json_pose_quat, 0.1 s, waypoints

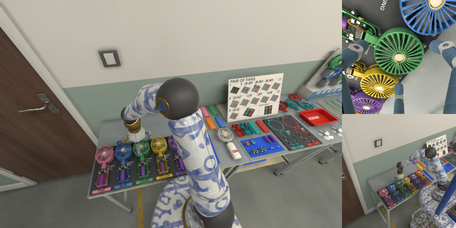R 453 225 72, 1 -1 -100, 100 -2 1, 107, tips 0 -62 147, 53 31 147, -53 31 147. Base. Camera 41 135 730, 67 -14 -73, -20 -98 0
{"arm": {"position": [0.453, 0.225, 0.072], "rotation": [0.006, 0.714, 0.700, 0.002], "gripper": 0.107, "thumb": [0.000, -0.062, 0.147], "index": [0.053, 0.031, 0.147], "middle": [-0.053, 0.031, 0.147]}, "base": [0.000, 0.000, 0.000]}

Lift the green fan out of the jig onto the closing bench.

{"arm": {"position": [0.457, 0.227, 0.049], "rotation": [0.006, 0.729, 0.684, 0.001]}}
